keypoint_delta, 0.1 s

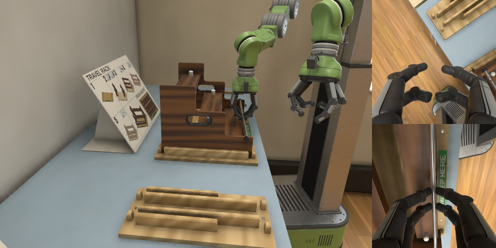R 213 371 993, 0 100 -1, 99 0 -13, 4, tips 18 -10 146, 18 10 146, -18 10 146, -18 -10 146. L 321 255 675, -14 95 -28, -74 8 67, 26, tips 18 21 137, 18 -21 147, -18 -11 109, -18 11 108. Base. Camera 458, 0 38 93, 100 0 0

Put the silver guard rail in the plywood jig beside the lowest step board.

R500504500504500503495500504t500515493i500480490m500480490r500522489 L500500500503500497496501503t500500500i500500500m500499500r500500500 B500500500
